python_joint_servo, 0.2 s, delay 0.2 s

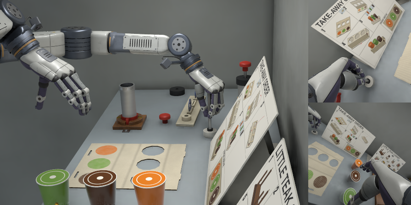R joints 110 12 -87 113 -106 96 -80, 445 57 251, 0 0 -100, 100 0 0, 96, tips 15 -12 123, 21 106 124, 4 106 125, -13 107 122, -28 104 102. L joints 80 52 -82 46 106 -54 -36, 698 484 76, 1 1 -100, -93 38 -1, 1, tips 15 -37 126, 23 -54 125, 5 -52 123, -10 -42 58, -22 -41 53. Torso joints 678. Base. Camera 943 -838 614, -28 89 -35, 96 28 -7
right.servo_j([1.918, 0.203, -1.519, 1.964, -1.845, 1.671, -1.403])
right.gripper.move(0.096)
right.move_thumb(0.015, -0.012, 0.123)
right.move_index(0.021, 0.106, 0.124)
right.move_middle(0.004, 0.106, 0.125)
right.move_ring(-0.013, 0.107, 0.122)
right.move_little(-0.028, 0.104, 0.102)
left.servo_j([1.395, 0.908, -1.424, 0.800, 1.848, -0.940, -0.634])
left.gripper.move(0.001)
left.move_thumb(0.015, -0.037, 0.126)
left.move_index(0.023, -0.054, 0.125)
left.move_middle(0.005, -0.052, 0.123)
left.move_ring(-0.010, -0.042, 0.058)
left.move_little(-0.022, -0.041, 0.053)
torso.move(0.678)
base.move(0.000, 0.000, 0.000)

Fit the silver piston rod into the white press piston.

right.servo_j([1.917, 0.204, -1.521, 1.966, -1.847, 1.671, -1.400])
left.servo_j([1.467, 0.924, -1.449, 0.825, 1.841, -0.994, -0.595])
left.gripper.move(0.026)
left.move_thumb(0.015, -0.026, 0.125)
left.move_index(0.024, -0.066, 0.125)
left.move_middle(0.005, -0.067, 0.124)
left.move_ring(-0.010, -0.040, 0.062)
left.move_little(-0.022, -0.040, 0.057)
torso.move(0.680)
